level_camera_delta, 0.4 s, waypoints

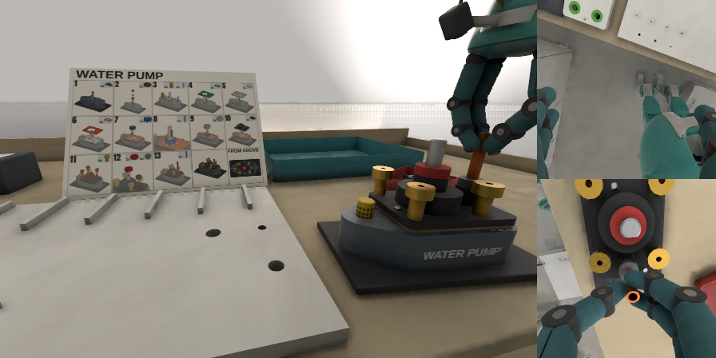R 254 39 266, 2 100 5, -10 -4 99, 0, tips 0 -8 145, 12 6 146, -12 9 147. L -355 -209 -18, 0 100 0, 88 0 48, 126, tips 0 75 145, 12 -74 147, -12 -74 147. Base. Head -29 18. Camera 189, 0 31 95, 100 0 0

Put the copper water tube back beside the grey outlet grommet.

R500504500t500504499i500498499m500496499 B500500500 E501499
